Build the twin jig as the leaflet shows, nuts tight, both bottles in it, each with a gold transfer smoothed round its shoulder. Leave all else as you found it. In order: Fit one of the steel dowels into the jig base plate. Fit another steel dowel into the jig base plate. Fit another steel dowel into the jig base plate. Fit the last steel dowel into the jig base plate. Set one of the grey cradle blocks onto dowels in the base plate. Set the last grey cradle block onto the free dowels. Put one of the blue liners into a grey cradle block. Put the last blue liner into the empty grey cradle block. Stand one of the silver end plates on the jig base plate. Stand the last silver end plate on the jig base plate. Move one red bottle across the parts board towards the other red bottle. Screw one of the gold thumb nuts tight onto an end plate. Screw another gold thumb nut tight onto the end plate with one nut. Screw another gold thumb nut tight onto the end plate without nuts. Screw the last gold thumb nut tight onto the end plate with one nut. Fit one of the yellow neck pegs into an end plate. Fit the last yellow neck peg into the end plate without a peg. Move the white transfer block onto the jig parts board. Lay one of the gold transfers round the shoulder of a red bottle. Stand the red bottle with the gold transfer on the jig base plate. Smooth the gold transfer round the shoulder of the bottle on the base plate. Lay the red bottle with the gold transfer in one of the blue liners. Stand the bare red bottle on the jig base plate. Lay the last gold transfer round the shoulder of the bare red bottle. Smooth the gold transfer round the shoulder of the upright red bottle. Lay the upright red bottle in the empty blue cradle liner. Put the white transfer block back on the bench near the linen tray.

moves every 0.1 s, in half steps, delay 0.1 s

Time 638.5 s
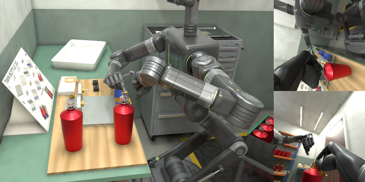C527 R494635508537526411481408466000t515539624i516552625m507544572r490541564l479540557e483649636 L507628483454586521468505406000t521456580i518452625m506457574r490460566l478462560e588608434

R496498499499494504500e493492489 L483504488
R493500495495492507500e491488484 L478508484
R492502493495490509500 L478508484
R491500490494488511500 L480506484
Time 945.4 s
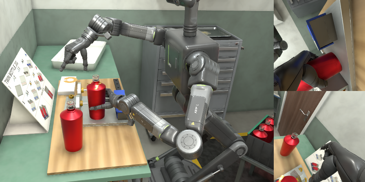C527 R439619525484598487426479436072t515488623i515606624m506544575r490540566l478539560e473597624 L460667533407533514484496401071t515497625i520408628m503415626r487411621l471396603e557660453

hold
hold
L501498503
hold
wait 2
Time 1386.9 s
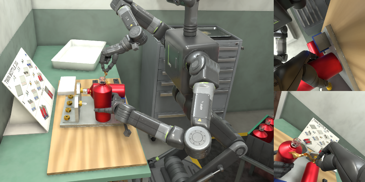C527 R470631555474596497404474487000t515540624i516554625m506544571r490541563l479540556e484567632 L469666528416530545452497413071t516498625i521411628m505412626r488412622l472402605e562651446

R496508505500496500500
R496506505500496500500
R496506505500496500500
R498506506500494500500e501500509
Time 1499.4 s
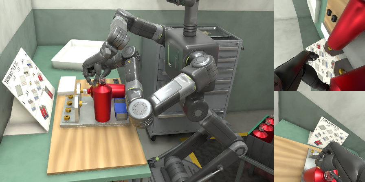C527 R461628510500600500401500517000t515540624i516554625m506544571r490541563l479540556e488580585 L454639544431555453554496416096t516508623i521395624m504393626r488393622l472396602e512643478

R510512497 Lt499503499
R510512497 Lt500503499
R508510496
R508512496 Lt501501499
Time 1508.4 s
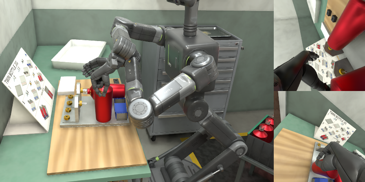C527 R471638505509600498402509517000t515540624i516554625m506544571r490541563l479540556e488587581 L455639544431555453554496416096t515512623i521395624m504393626r488393622l472396602e512643478

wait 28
L499494504
L498490506
L500490506
L502490507499502502500
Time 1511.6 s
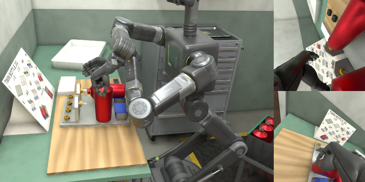C527 R471638505509600498402509517000t515540624i516554625m506544571r490541563l479540556e488587581 L454638545431555453554496416096t515512623i521395624m504393626r488393622l472396602e512643479

L503492510499506502500
L507496511499510504500
L510498512499512504500
L514500516498514506500
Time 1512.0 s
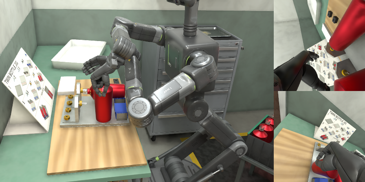C527 R471638505509600498402509517000t515540624i516554625m506544571r490541563l479540556e488587581 L455637546427553456550497413096t515512623i521395624m504393626r488393622l472396602e512643478

L515498518498516506500
L516498521498518506500
L516498521497520508500
L516500521495522507500
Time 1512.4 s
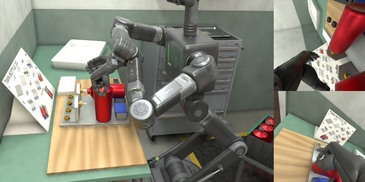C527 R471638505509600498402509517000t515540624i516554625m506544571r490541563l479540556e488587581 L457637550420549465539497408096t515512623i521395624m504393626r488393622l472396602e514644476

L517498519495520507500
L517498519498518506500
L514498516498514506500
L510498514499512504500
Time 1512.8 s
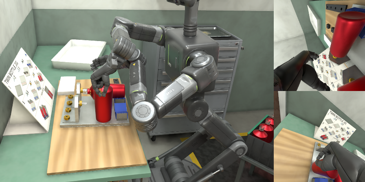C527 R471638505509600498402509517000t515540624i516554625m506544571r490541563l479540556e488587581 L460637554414545476526497403096t515512623i521395624m504393626r488393622l472396602e516644473

L509498512499510504500
L507498509499508502500
L504498506
hold
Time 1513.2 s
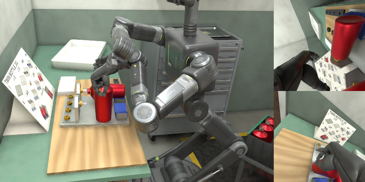C527 R471638505509600498402509517000t515540624i516554625m506544571r490541563l479540556e488587581 L461637556412543481519496402096t515512623i521395624m504393626r488393622l472396602e517644472

hold
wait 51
L511498500500508500500
L520498497500514500500
L531498492500520500500
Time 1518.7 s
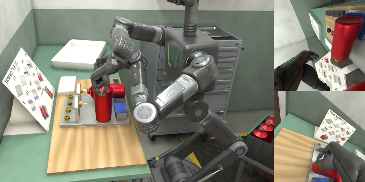C527 R471638505509600498402509517000t515540624i516554625m506544571r490541563l479540556e488587581 L462637556411543484516496401096t515512623i521395624m504393626r488393622l472396602e519643469

L539496491500526500500
L545498489499530497500
L547498487499534497500
L547496487499534497500
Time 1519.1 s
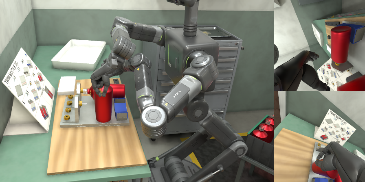C527 R471638505509600498402509517000t515540624i516554625m506544571r490541563l479540556e488587581 L471637554410544502496496400096t515512623i521395624m504393626r488393622l472396602e527640458

L550496486499534497500
L549498488501534498500
L548498485501536498500
L544498480501534498500
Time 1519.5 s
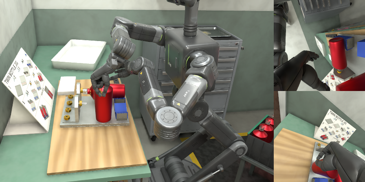C527 R471638505509600498402509517000t515540624i516554625m506544571r490541563l479540556e487587581 L481637552414545524471496404096t515512623i521395624m504393626r488393622l472396602e539632446

L538500471500530500500
L528502463500526500500
L521502459500524500500
L520502456501524503500
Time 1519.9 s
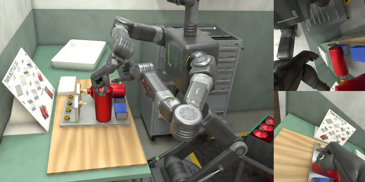C527 R471638505509600498402509517000t515540624i516554625m506544571r490541563l479540556e487587581 L489637545421545542452496412096t515512623i521395624m504393626r488393622l472396602e552625439

L520504456501524503500
L519506458501520503500
L515508459503516503500
L504514461502506505500
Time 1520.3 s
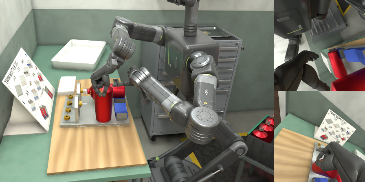C527 R471638505509600498402509517000t515540624i516554625m506544571r490541563l479540556e487587581 L493638536428543554439497421096t515512623i521395624m504393626r488393622l472396602e564626436

L492522463504498508500
L484528467504490508500
L482530468505486508500
L481528470505486508500e529492496
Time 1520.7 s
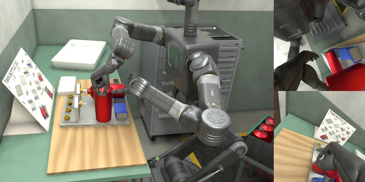C527 R471638505509600498402509517000t515540624i516554625m506544571r490541563l479540556e487587582 L491643527424537553441496419096t515512623i521395624m504393626r488393622l472396602e572626435

L481528472504486508500
L478528479504488508500
L478528485504490506500
L478526496503494503500
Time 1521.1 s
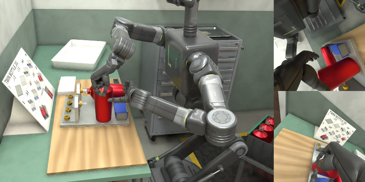C527 R471638505509600498402509517000t515540624i516554625m506544571r490541563l479540556e487588582 L486650521417531547449496414096t515512623i521395624m504393626r488393622l472396602e575627435

L479522505501496503500
L479520511
L480520514
L479518516
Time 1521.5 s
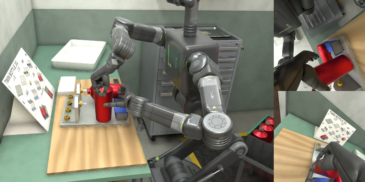C527 R471638505509600498402509517000t515540624i516554625m506544571r490541563l479540556e487588582 L481655522416529546451497413096t515512623i521395624m504393626r488393622l472396602e571632437

L480518514
L480518514
L482518515
L482518515
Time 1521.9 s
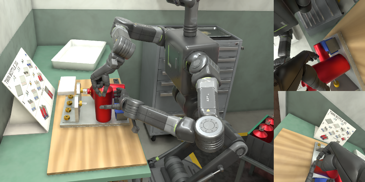C527 R471638505509600498402509517000t515540624i516554625m506544571r490541563l479540556e487588581 L476659524416529546451497413096t515512623i521395624m504393626r488393622l472396602e566636439

L482518515
L482518515
L480518514
L480518514
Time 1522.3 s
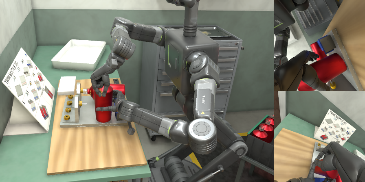C527 R471638505509600498402509517000t515540624i516554625m506544571r490541563l479540556e487588581 L472664527416529546451496413096t515512623i521395624m504393626r488393622l472396602e561640441

L483516513
L490508509
hold
hold
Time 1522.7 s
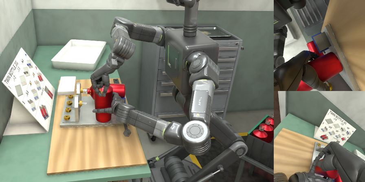C527 R471638505509600498402509517000t515540624i516554625m506544571r490541563l479540556e487588581 L469667529416529546451496413096t515512623i521395624m504393626r488393622l472396602e559643443

hold
Lt500491502i500507502m500503500r500503500l500502501
Lt500489502i500509502m500505500r500505500l500504502
Li500508501l500504502
Lt499500500m500504500r500505500l500499499
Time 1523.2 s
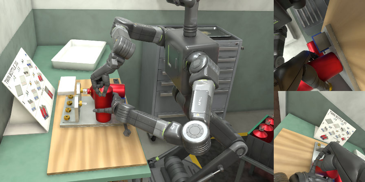C527 R471638505509600498402509517000t515540624i516554625m506544571r490541563l479540556e487588581 L469666529416529546451496413089t516504624i521402626m504397626r488398622l472400605e559643443

Li500503500m500504500r500505500
Li500504500m500504500r500505500
Lm500504500r500505500
Li500503500m500504500r500505500
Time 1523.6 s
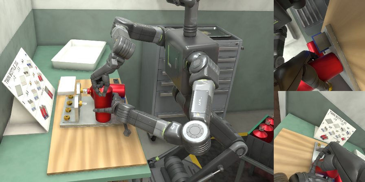C527 R471638505509600498402509517000t515540624i516554625m506544571r490541563l479540556e487588581 L469666529416529546451496413086t515506624i521408626m504403626r488404622l473401605e559643442

Li500503500m500504500r500505500
Li500503500m500504500r499505500
Li500503500m500504500r499505500
Li500503500m500505500r500505500
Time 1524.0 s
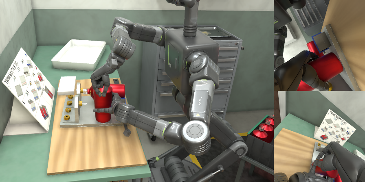C527 R471638505509600498402509517000t515540624i516554625m506544571r490541563l479540556e487588581 L469666529416529546451496413081t515506624i521411626m505408626r487411622l473401605e559643442

Li500503500m499505500r500505500
Li500503500m499505500r500505500
Li500503500m500505500r500505500
Li500498500m500505500r500501500
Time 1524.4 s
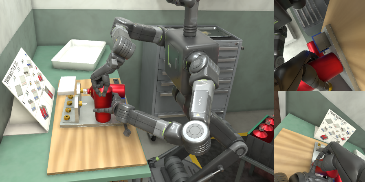C527 R471638505509600498402509517000t515540624i516554625m506544571r490541563l479540556e487588581 L469666529416529546451496413077t515506624i521414626m504414626r487416622l473401605e559643443

Lm500505500r500499500
Lt500497501i500499500m500500499r500500499l499501501
Lt500481502i500509500m500504499r500502500l499502501
Lt501464500i500518498m500509498r500504500
Lt502453496i500523497m500514497r500507500l500501500
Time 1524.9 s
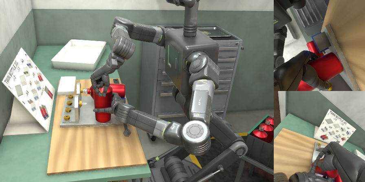C527 R471638505509600498402509517000t515540624i516554625m506544571r490541563l479540556e487588581 L469667529416529546451496413071t515501625i521414626m504415625r487415622l472403606e559643443

Lt502457496i500523497m501515497l501500500
Li499524497r501508499l501512504
Lt501459496
Ll500508503
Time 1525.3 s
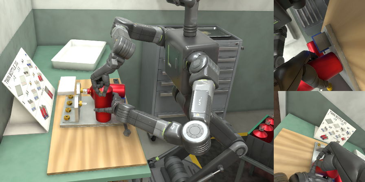C527 R471638505509600498402509517000t515540624i516554625m506544571r490541563l479540556e487588581 L469666529416529546451496413070t517500625i520415625m504416625r487416621l473409608e559643442

hold
Lt499458496r500508500l501503501
hold
Lt498458496i500523497l502503501
R503498503500498500500
R505498504499496502500
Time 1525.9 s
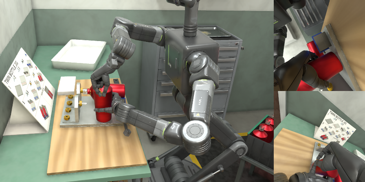C527 R471638505509600498402509517000t515540624i516554625m506544571r490541563l479540556e487588582 L469666529416529546451496413070t517500625i520415625m504416625r487416622l472407608e559643442

R506496506499494502500 Lt496458496l502500500
R506496506501494503500
R509496505501494503500
R509498505499492502500 Ll502500500
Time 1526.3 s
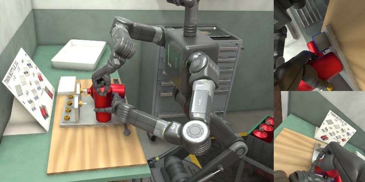C527 R472637505508600499401508513000t515540624i516554625m506544571r490541563l479540556e487587583 L469666529416529546451496413070t516500625i520415625m504416625r487416622l473404607e559643442

R510498508499492502500
R510498508499492504500 L501498503
R511498506501490504500 Lt497458496m500514498r501508499l501500500
R512498507501488504500
